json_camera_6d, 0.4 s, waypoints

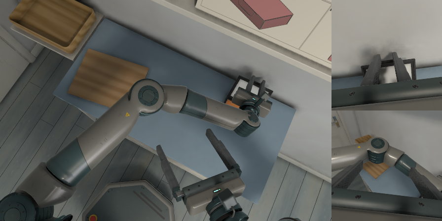R 51 83 635, -37 -67 64, 93 -27 25, 128. L 363 -114 987, 40 -61 69, 88 45 -12, 32. Base. Camera 1045, 0 -26 -97
{"right": {"position": [0.051, 0.083, 0.635], "rotation": [-0.007, -0.691, -0.723, 0.928, -0.273, 0.252], "gripper": 0.128}, "left": {"position": [0.363, -0.114, 0.987], "rotation": [0.238, -0.655, -0.717, 0.884, 0.452, -0.119], "gripper": 0.032}, "base": [0.000, 0.000, 0.000]}

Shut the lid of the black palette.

{"right": {"position": [0.051, 0.082, 0.635], "rotation": [-0.007, -0.691, -0.723, 0.928, -0.273, 0.252], "gripper": 0.128}, "left": {"position": [0.353, -0.098, 0.970], "rotation": [0.238, -0.655, -0.717, 0.884, 0.451, -0.119], "gripper": 0.027}, "base": [0.000, 0.000, 0.000]}
